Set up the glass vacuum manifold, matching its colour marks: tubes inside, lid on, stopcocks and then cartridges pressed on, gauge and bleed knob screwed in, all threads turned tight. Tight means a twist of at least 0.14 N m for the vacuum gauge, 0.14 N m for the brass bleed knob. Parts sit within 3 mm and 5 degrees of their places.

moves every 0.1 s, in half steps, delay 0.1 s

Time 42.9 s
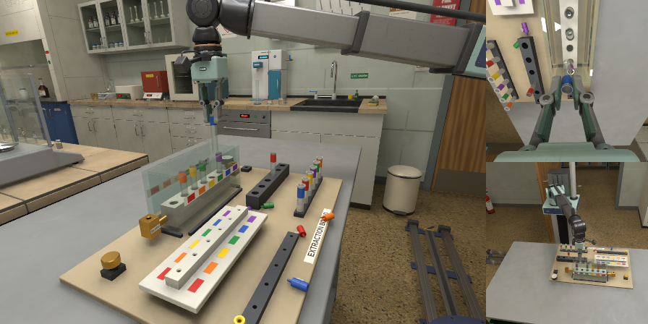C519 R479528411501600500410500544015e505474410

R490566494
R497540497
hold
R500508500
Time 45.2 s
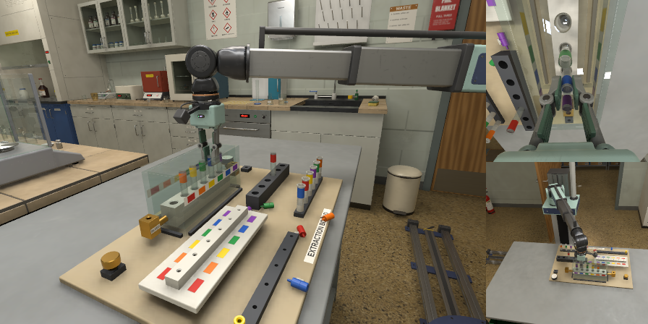C519 R477552410500600500410500544017e502497409

hold
R500496500
R500482500
R500460500
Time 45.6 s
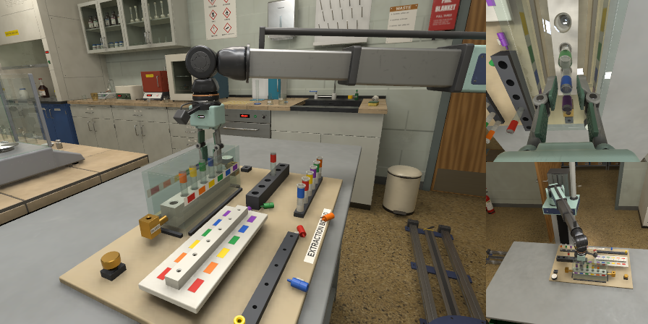C519 R477552410500600500410500544028e502497409

R500430500
R505408503500500500506
R525410508
R552432515
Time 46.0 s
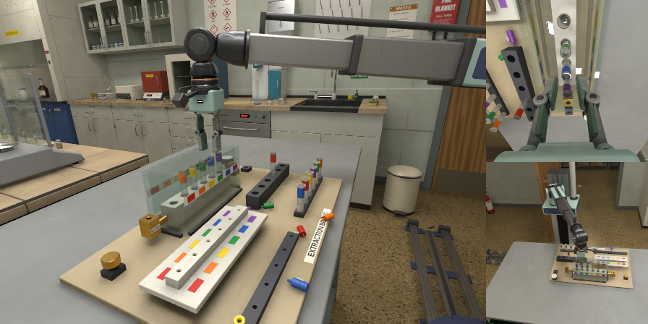C519 R478542410500600500410500544032e502490409

R590466526
R621496536
R646516544
R657526548
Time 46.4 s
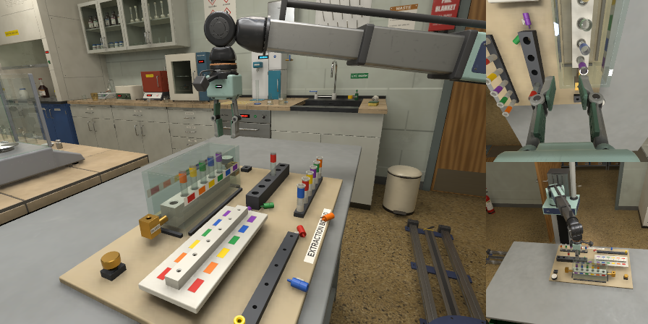C519 R491536414500600500410500544034e513483412

R649536546
R630544538
R592548527
R556546516
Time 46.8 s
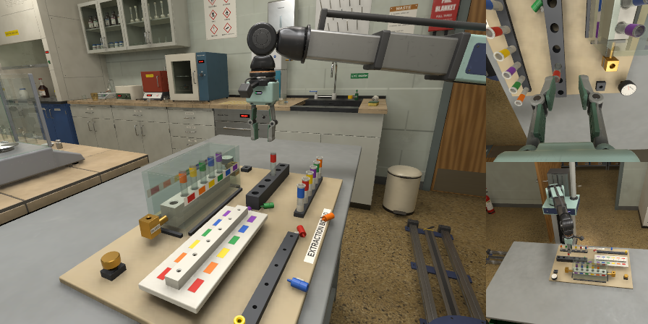C519 R514542421500600500410500544034e536487418

R527546507
R509546504
R502546501
R500546500
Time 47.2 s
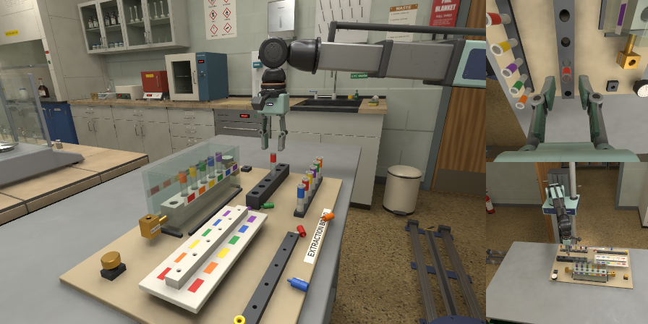C519 R518549423500600500410500544034e543494420

R500538500
R500528500500500500478
R500518500
hold
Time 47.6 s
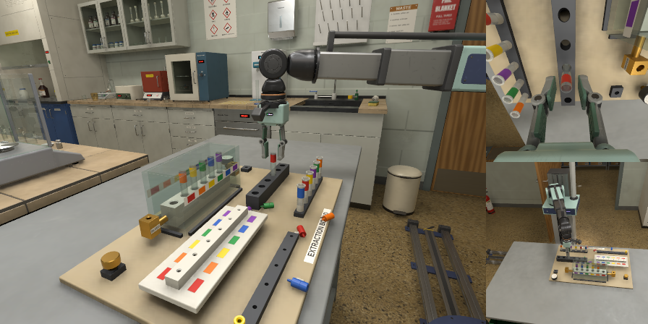C519 R518555423500600500410500544025e543499420

hold
hold
R500504500500500500496
hold
hold
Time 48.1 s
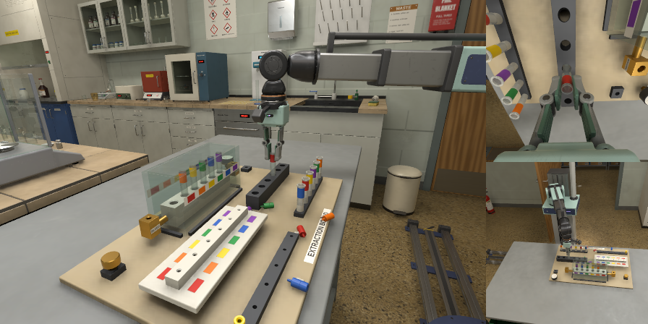C519 R519555423500600500410500544015e543500420

R500486500
R501462502
R501418502
R499382498
R487362489
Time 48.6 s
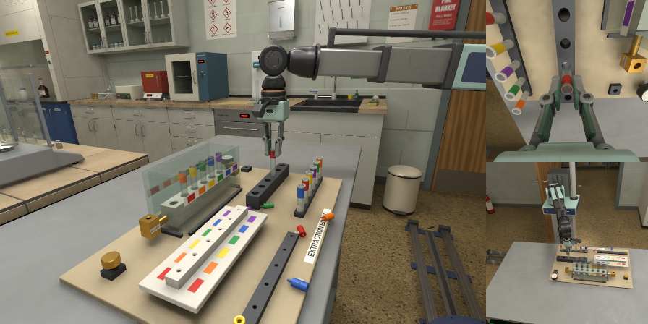C519 R519551423500600500410500544015e543496420

R471364475
R440382452
R411404428
R387428408
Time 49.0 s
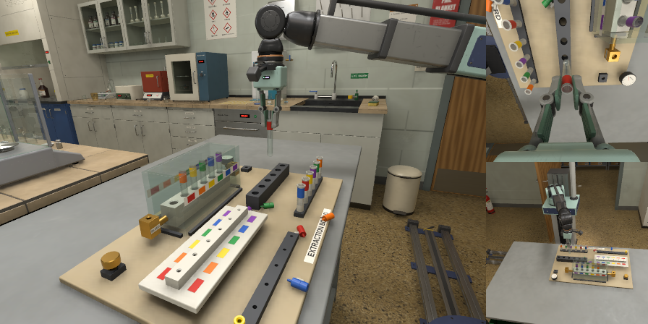C519 R515530420500600500410500544015e540478417

R372448399
R366462392
R364470391
R363472389
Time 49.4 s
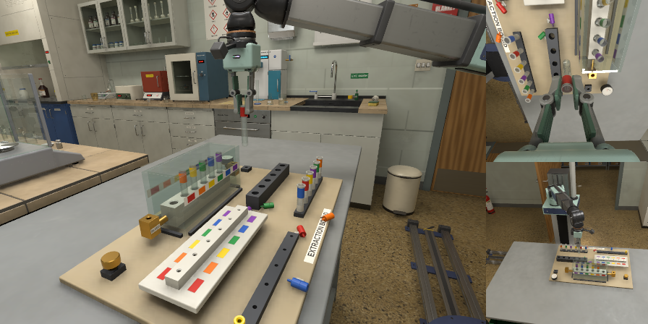C519 R497520405500600500410500544015e521469404

R364474391
R368486392
R374504399
R397538415
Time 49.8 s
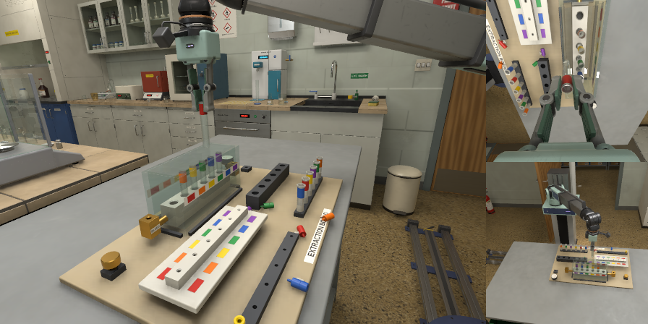C519 R476516388500600500410500544015e500465389

R424568437
R455598462
R477610483
R492600494
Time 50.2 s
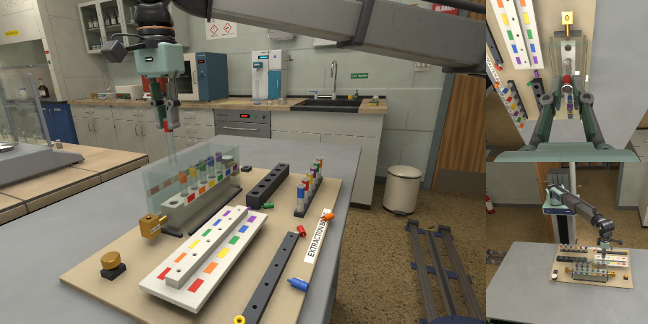C519 R462524377500600500410500544015e486472379

R498576499500500500500
R500544500
R500522500
hold
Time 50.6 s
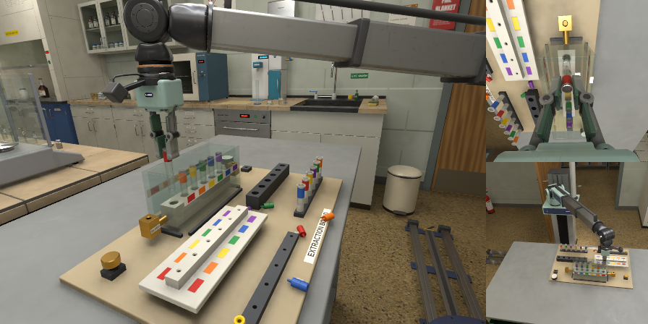C519 R461538376500600500410500544015e485484378

hold
hold
R500506500
R499516498
R499532498
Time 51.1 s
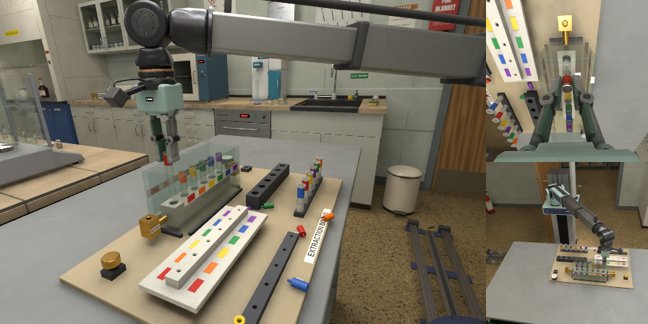C519 R461539376500600500410500544015e485485378

R499546498
R500558500
R500560500
R500552500
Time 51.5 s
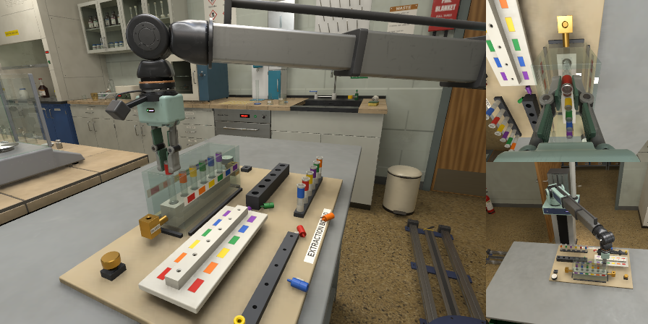C519 R461545376500600500410500544015e485490378

R500538500
hold
hold
hold
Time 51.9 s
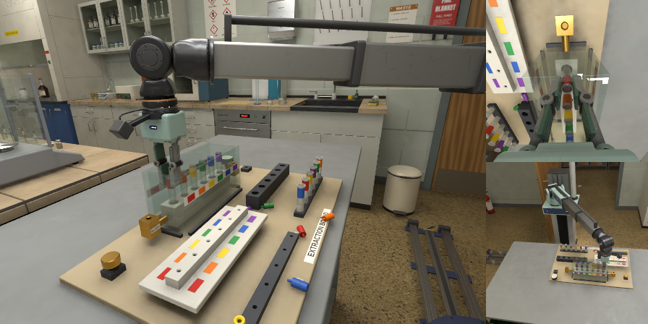C519 R461552376500600500410500544015e485496378

hold
hold
R500502500500500500513
hold
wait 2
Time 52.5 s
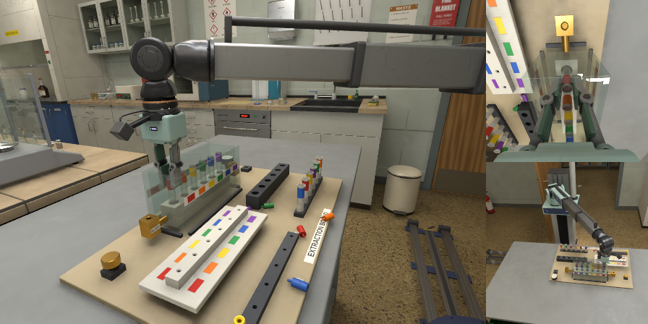C519 R461552376500600500410500544016e485497378

hold
hold
R500498500
R500484500
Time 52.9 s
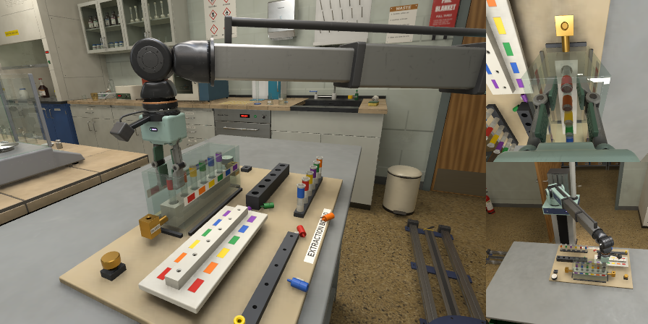C519 R461552376500600500410500544028e485497378

R500466500
R500432500
R501406498500500500517
R510398489
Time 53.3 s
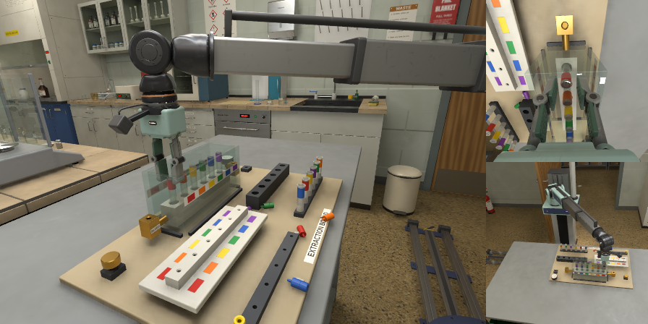C519 R461548376500600500410500544028e485493378

R521412476
R540448454
R557486435
R574528419
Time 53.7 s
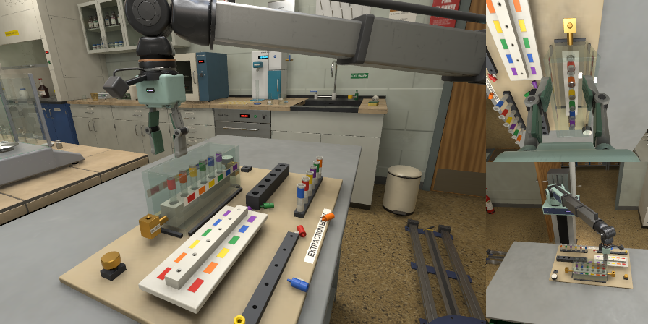C519 R463534373500600500410500544045e488481376

R581558408
R583582406
R580598411
R567604426
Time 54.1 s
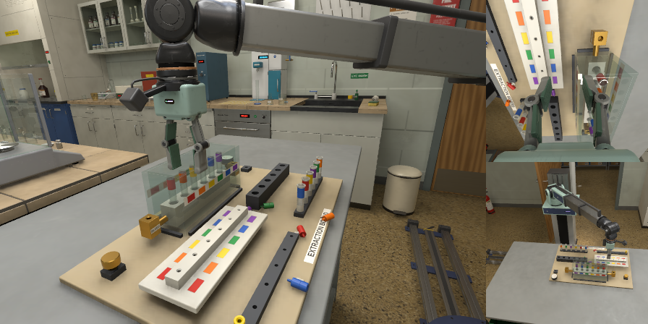C519 R475541359500600500410500544045e499486364

R551602443
R532584465
R516562481
R506536492
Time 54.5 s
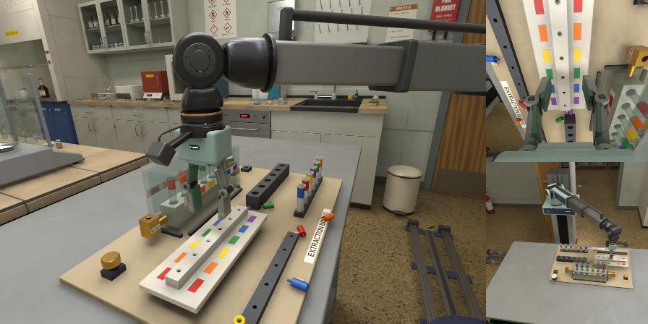C519 R484556349500600501410500544045e508500355

hold
hold
hold
hold
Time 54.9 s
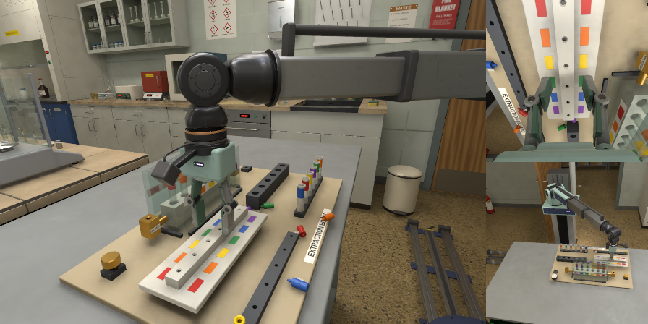C519 R485561348500600500410500544045e509504354

R500506500
R500512500
R500524500
R500532500
R500532500
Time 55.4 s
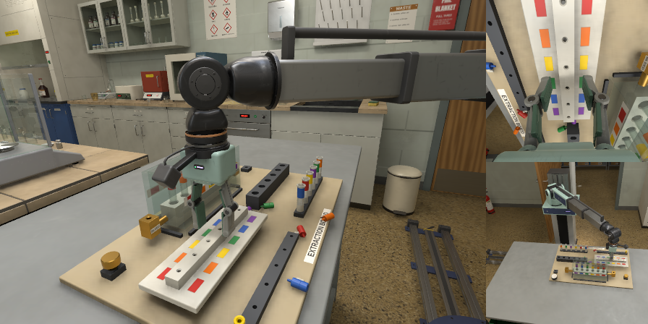C519 R485562348500600500410500544045e509506354

R500526500
hold
hold
hold
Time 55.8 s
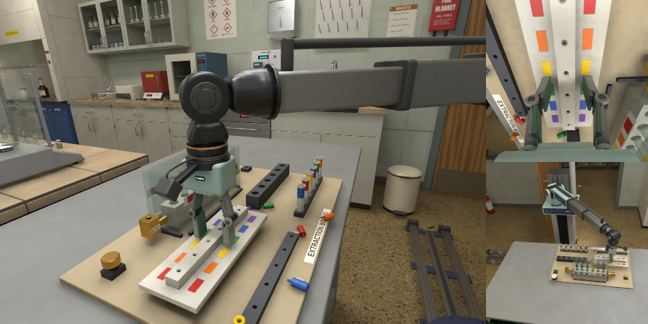C519 R485567348500600500410500544045e509510354

R500500500500500500460
R500500500500500500460
R500500500500500500460
R500500500500500500474
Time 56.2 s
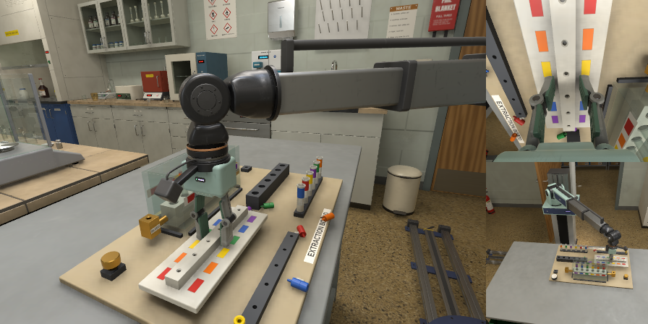C519 R485567348500600500410500544025e509510354

hold
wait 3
R500484500
R500462500
R500420500
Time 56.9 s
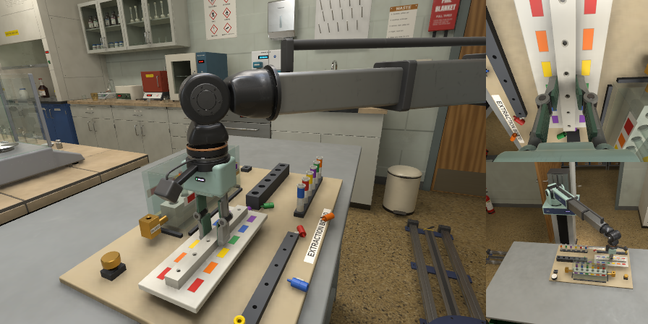C519 R485566348500600500410500544023e509510354

R501386502
R497362511
R492360525
R484374558
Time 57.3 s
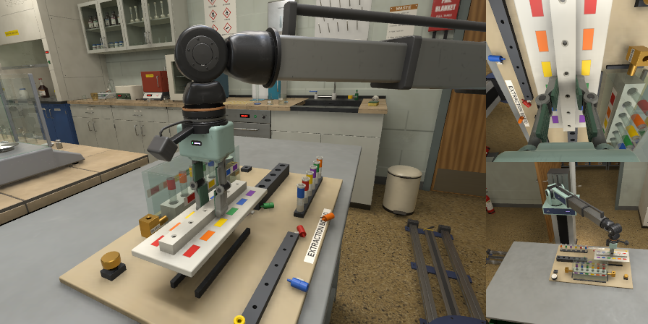C519 R485550349500600500410500544023e509497355

R476398591
R466426623
R462448645
R458464654
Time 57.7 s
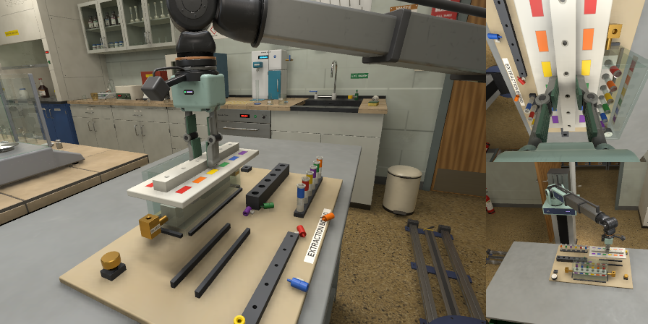C519 R481534363500600500410500544023e506482365

R458474656
R460488647
R466502629
R475514595
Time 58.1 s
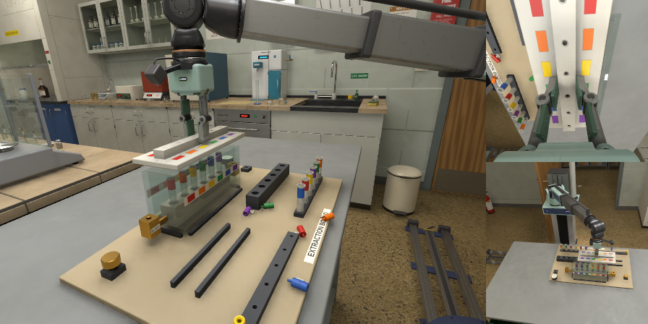C519 R474531387500600500410500544023e499478386

R485520562
R492516531
hold
hold
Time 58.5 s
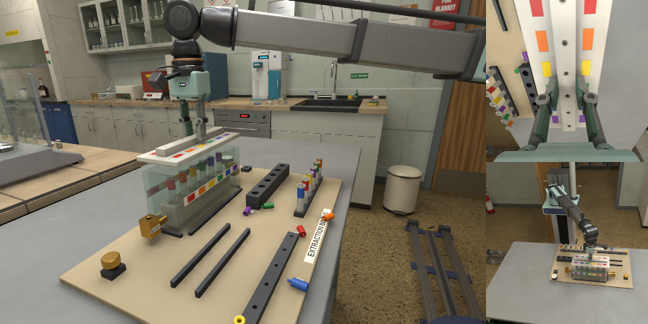C519 R471534397500600500410500544023e496480397

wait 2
R502506499
R502514499
R502520499
R502522499
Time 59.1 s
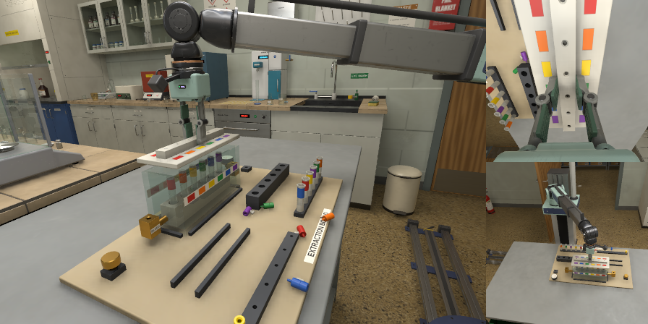C519 R471535397500600500410500544023e496482397

R502520499502502499500
R502518499
R502514499
R500510500500500500500
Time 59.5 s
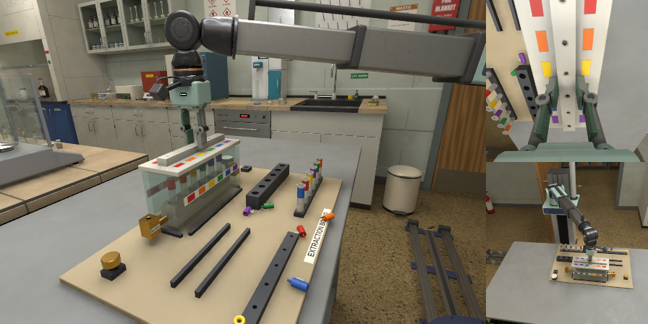C519 R471539397500600501411500545023e496485397

hold
hold
R500502500
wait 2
R500504500500500500514
hold
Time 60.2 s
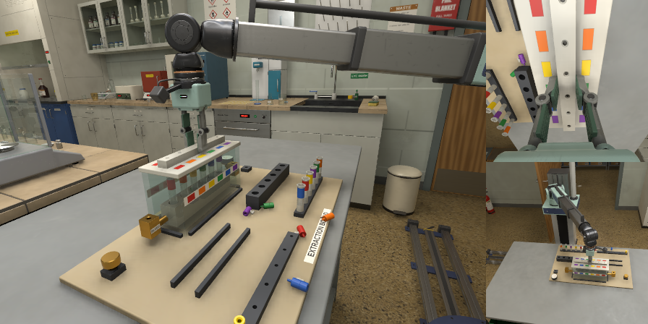C519 R471540397500600500411500545023e496486397

hold
hold
R500492500
R500478500
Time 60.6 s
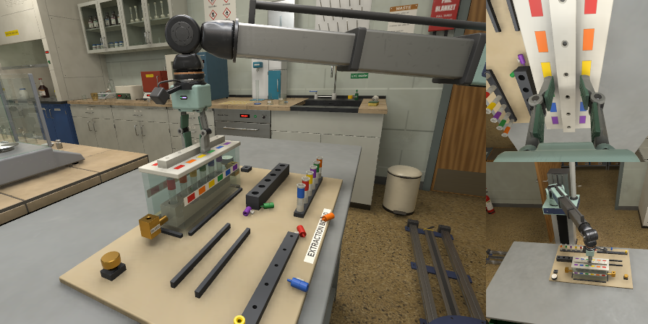C519 R471540397500600500411500545037e496486397

R502462499500504500500
R506448498500510500500
R513444493500526500500
R525448485500546500500
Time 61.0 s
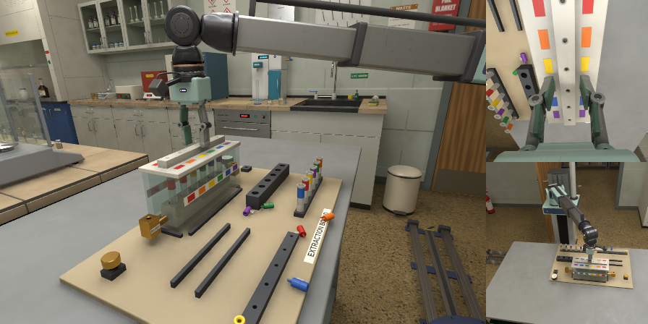C519 R471536397500600500411500546038e496482397

R538462478500570500500
R551482472500590500500
R554502469500602500488
R556514469500608500500
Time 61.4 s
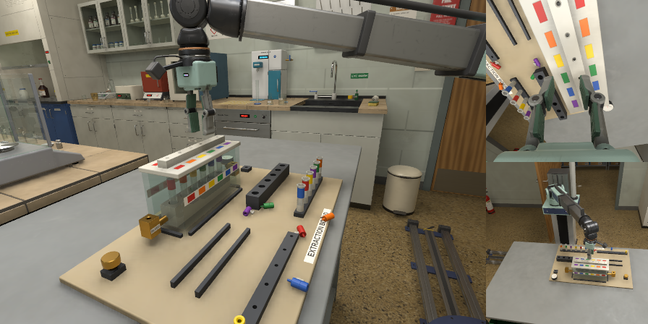C519 R476529394500600500430500571037e501476394

R554524469500612500500
R554532469500614500500
R550538470500614500500
R547544473500614500500
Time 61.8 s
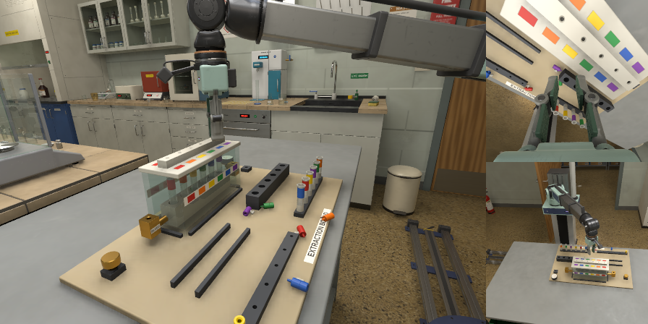C519 R485532389500600501482499598025e510479390

R541548477500614500500
R538554480500614500500
R532556481498614501500
R529562484498614501500
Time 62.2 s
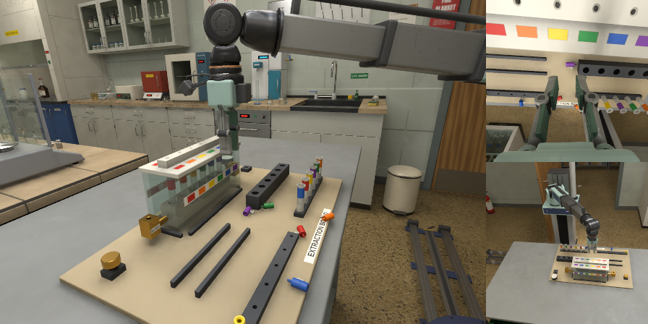C519 R492539385500600501541499591025e516486387

R523564486498614501500
R520564489500614500500
R516566490500614500500
R513568493500614500500
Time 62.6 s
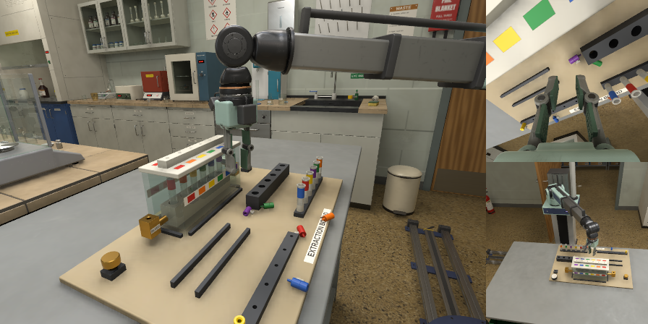C519 R496549383500600500586500551025e521494385

R511568495500612500500
R508570498500606500500
R506564498500588500500
R504556499500566500500
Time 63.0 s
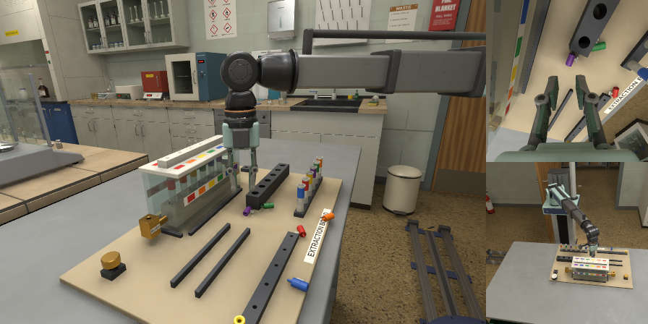C519 R498560382500600500600500493025e523503384

R502540499500544500500
hold
hold
hold
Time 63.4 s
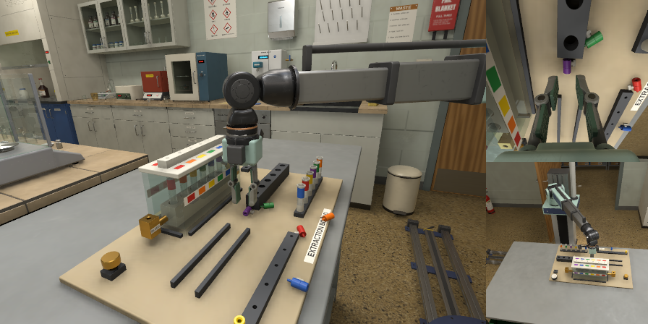C519 R498567382500600500593500464025e523510384

hold
hold
R499508496
R498516494
R498532494
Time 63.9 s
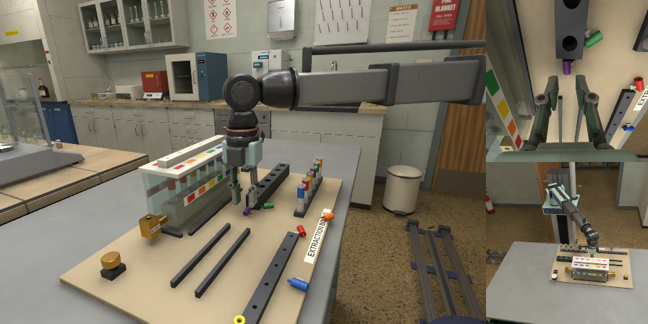C519 R498568382500600500593500462025e523510384

R499542496
R499540498
R500532500
hold
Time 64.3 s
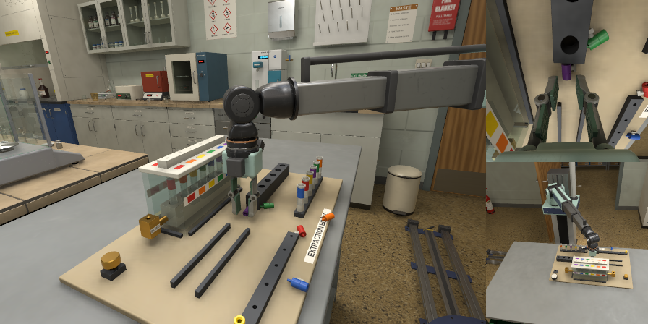C519 R498574381500600500593500463025e523515384

hold
R500502500
R500500500500500500474
hold
hold
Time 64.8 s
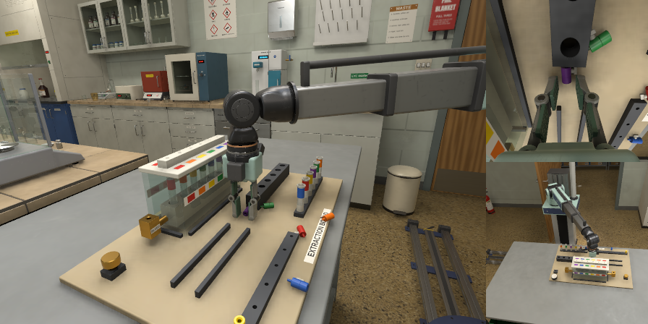C519 R498575381500600500593500463026e523517384

hold
hold
hold
hold
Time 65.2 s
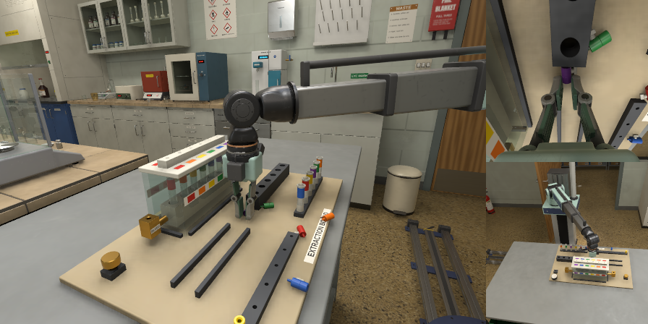C519 R498575381500600500593500463012e523517384

hold
R500484500
R500464500499502502500
R499430502493506512500
R496400507486512524500
R492380517472522544500
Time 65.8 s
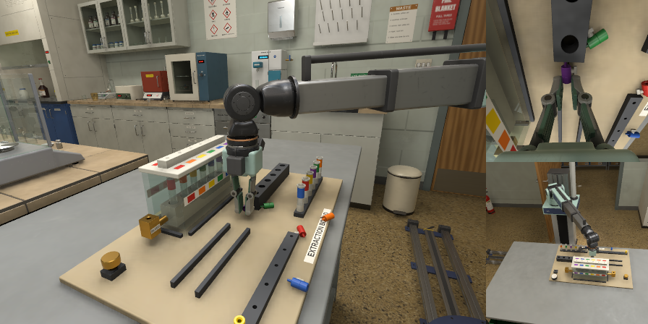C519 R498571381499600499592501462012e524513384

R485368529458532561500
R479370547445538572500
R473374563436540579500
R468388581426540581500
